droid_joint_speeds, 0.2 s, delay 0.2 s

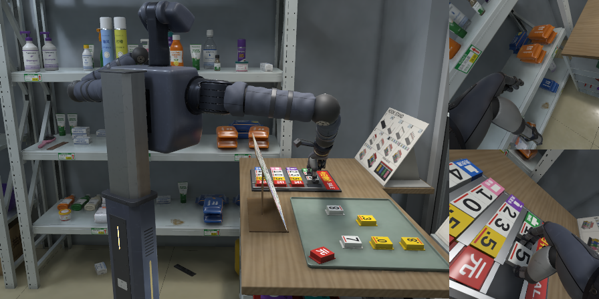R joints 80 65 -110 87 103 -25 -22, 559 -352 32, 0 2 -100, 84 55 1, 38, tips 15 19 124, 24 72 125, 6 73 125, -10 43 56, -22 42 51. L joints 25 81 8 138 81 -94 47, 384 325 329, 0 0 -100, -100 0 0, 96, tips 15 12 123, 21 -106 124, 4 -106 125, -12 -107 122, -28 -104 102. Torso joints 729. Base. Camera -928 -968 571, 79 56 -26, 58 -81 0

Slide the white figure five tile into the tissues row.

[0.27, 0.27, -0.07, 0.34, -0.38, -0.14, 0.51, 0.53, 0.001, -0.016, 0.001, 0.001, 0.015, 0.000, 0.000, 0.015, 0.002, 0.000, 0.000, 0.000, 0.000, 0.000, 0.000, -0.03, -0.02, 0.04, 0.00, 0.00, -0.02, -0.01, 0.00, 0.000, 0.000, 0.000, 0.000, 0.000, 0.000, 0.000, 0.000, 0.000, 0.000, 0.000, 0.000, 0.000, 0.000, 0.000, 0.000, 0.000, 0.000, 0.00]
